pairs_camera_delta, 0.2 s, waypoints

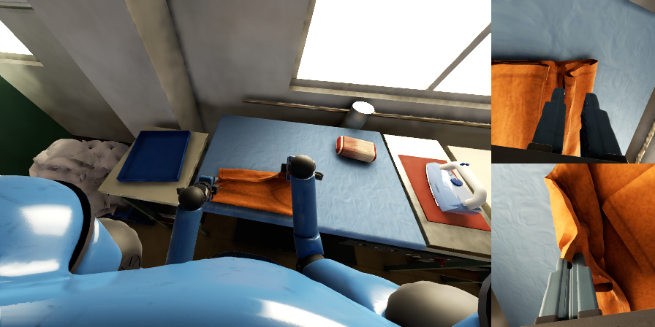R 193 31 731, 8 9 99, -14 99 -8, 3. L -140 83 728, 12 -11 99, 13 -98 -13, 20. Base. Head 10 55. Camera 1552, 0 -57 -82

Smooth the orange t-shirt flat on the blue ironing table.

R: position x=-3 y=+20 z=-4 rotation rx=+3.5 ry=+0.4 rz=-0.3 grip=-3 | L: position x=+0 y=+0 z=+0 | base forward=+0 left=+0 turn_left=+0.0
